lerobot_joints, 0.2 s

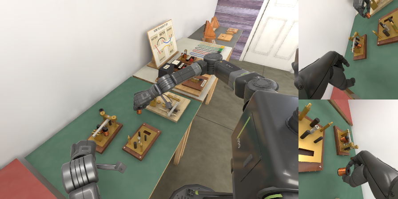R joints 75 62 -84 114 46 -48 18, 516 -242 98, 33 -22 -92, 74 66 11, 12, tips 15 28 124, 15 64 125, 7 46 62, -10 42 56, -22 42 51. L joints 67 40 -56 96 70 -60 -21, 571 129 162, 33 2 -94, -45 88 -14, 25, tips 15 -19 124, 15 -74 125, 6 -44 75, -10 -40 66, -21 -39 60. Torso joints 317. Base. Camera 268 327 713, 23 -71 -66, -95 -32 0
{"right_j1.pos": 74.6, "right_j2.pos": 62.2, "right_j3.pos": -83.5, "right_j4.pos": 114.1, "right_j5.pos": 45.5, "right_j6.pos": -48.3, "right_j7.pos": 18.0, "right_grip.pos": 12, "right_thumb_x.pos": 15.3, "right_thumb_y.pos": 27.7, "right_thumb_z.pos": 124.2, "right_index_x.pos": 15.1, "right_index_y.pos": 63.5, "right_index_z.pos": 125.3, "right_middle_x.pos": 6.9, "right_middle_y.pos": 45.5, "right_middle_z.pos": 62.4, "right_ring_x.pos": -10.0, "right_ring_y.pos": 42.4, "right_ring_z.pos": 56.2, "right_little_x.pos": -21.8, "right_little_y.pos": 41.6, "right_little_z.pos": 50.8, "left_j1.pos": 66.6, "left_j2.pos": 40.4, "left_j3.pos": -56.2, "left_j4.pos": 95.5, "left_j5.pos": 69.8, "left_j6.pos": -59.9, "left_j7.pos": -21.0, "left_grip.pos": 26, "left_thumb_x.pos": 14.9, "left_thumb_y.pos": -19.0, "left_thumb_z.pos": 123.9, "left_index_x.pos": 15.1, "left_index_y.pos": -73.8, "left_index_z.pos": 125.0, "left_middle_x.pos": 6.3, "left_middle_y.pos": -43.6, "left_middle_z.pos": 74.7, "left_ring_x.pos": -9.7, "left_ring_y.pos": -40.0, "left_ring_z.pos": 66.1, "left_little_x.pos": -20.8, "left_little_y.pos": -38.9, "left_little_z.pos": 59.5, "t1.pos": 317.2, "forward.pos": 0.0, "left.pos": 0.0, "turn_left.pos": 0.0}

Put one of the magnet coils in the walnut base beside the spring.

{"right_j1.pos": 74.7, "right_j2.pos": 57.5, "right_j3.pos": -83.0, "right_j4.pos": 119.2, "right_j5.pos": 41.7, "right_j6.pos": -54.8, "right_j7.pos": 23.9, "right_grip.pos": 0, "right_thumb_x.pos": 16.3, "right_thumb_y.pos": 41.4, "right_thumb_z.pos": 120.4, "right_index_x.pos": 17.3, "right_index_y.pos": 50.3, "right_index_z.pos": 121.0, "right_middle_x.pos": 6.9, "right_middle_y.pos": 45.5, "right_middle_z.pos": 62.4, "right_ring_x.pos": -10.2, "right_ring_y.pos": 42.6, "right_ring_z.pos": 56.0, "right_little_x.pos": -21.4, "right_little_y.pos": 41.7, "right_little_z.pos": 50.6, "left_j1.pos": 66.5, "left_j2.pos": 40.5, "left_j3.pos": -56.2, "left_j4.pos": 95.6, "left_j5.pos": 69.8, "left_j6.pos": -59.8, "left_j7.pos": -21.0, "left_grip.pos": 26, "left_thumb_x.pos": 14.8, "left_thumb_y.pos": -18.8, "left_thumb_z.pos": 123.9, "left_index_x.pos": 15.0, "left_index_y.pos": -73.9, "left_index_z.pos": 125.0, "left_middle_x.pos": 6.5, "left_middle_y.pos": -43.2, "left_middle_z.pos": 73.9, "left_ring_x.pos": -9.8, "left_ring_y.pos": -40.1, "left_ring_z.pos": 65.9, "left_little_x.pos": -20.6, "left_little_y.pos": -38.8, "left_little_z.pos": 59.6, "t1.pos": 318.1, "forward.pos": 0.0, "left.pos": 0.1, "turn_left.pos": 0.0}
